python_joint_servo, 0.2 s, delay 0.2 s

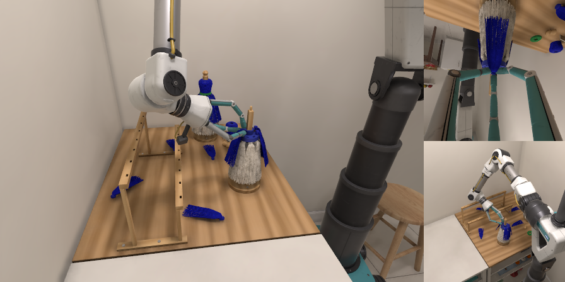R joints -5 104 -53 102 146 -78 143, 62 -448 208, -46 73 -51, -88 -29 38, 8, tips 0 -13 199, 8 4 198, -8 3 198. Torso joints 530. Base. Camera 686 -509 518, -87 -3 -49, -4 100 1
arm.servo_j([-0.083, 1.818, -0.919, 1.780, 2.554, -1.364, 2.504])
arm.gripper.move(0.008)
arm.move_thumb(0.000, -0.013, 0.199)
arm.move_index(0.008, 0.004, 0.198)
arm.move_middle(-0.008, 0.003, 0.198)
torso.move(0.530)
base.move(0.000, 0.000, 0.000)

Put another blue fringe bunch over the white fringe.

arm.servo_j([-0.085, 1.809, -0.917, 1.774, 2.548, -1.363, 2.507])
arm.gripper.move(0.000)
arm.move_thumb(0.001, -0.006, 0.197)
arm.move_index(0.002, -0.003, 0.195)
arm.move_middle(-0.006, 0.002, 0.197)
